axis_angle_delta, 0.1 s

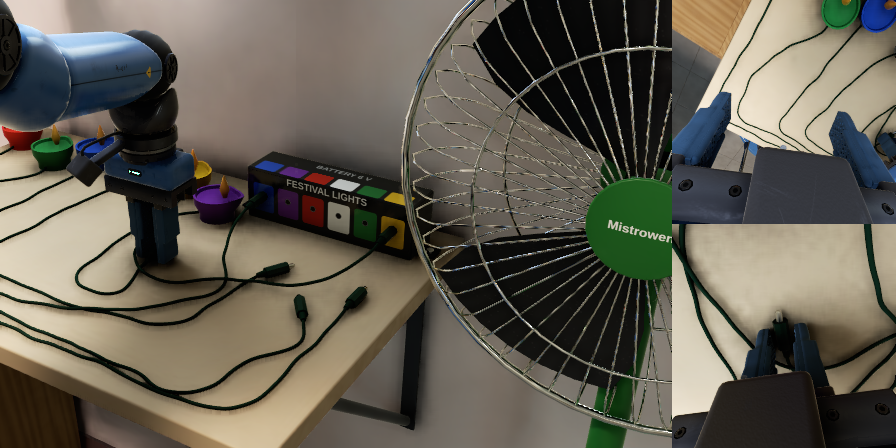R 411 -258 16, 0 0 -100, -37 -93 0, 21. L 569 41 228, 0 0 -100, 0 -100 0, 94. Base. Camera -432 -538 505, 88 7 -46, 9 -100 2

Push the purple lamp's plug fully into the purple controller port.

right position: 0.0 0.0 0.0; rotation: 0.51 0.60 0.61 0.1; gripper: 0.0
left position: 0.0 0.0 0.0
base: 0.0 0.0 0.0
